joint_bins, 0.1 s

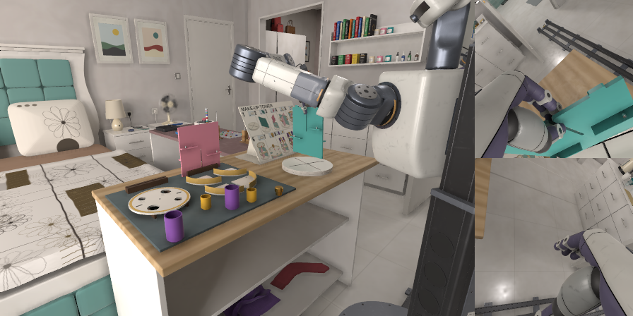R joints 104 96 -63 129 -86 91 -146, 371 -390 301, 0 0 -100, 100 0 0, 96, tips 15 -12 123, 21 106 124, 4 106 125, -13 107 122, -28 104 102. L joints -54 128 64 101 137 -59 -37, 499 161 256, -7 -5 -100, -26 97 -3, 0, tips 15 -37 124, 23 -52 125, 6 -53 125, -10 -43 56, -22 -42 50. Torso joints 618. Base. Camera -580 678 403, 94 -18 -29, -19 -98 -3

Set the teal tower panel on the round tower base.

128 128 128 128 128 128 128 255 128 128 128 128 128 128 128 128 128 128 128 128 128 128 128 125 129 128 128 128 129 124 0 128 128 128 128 128 128 128 128 128 128 128 128 128 128 128 128 128 128 128
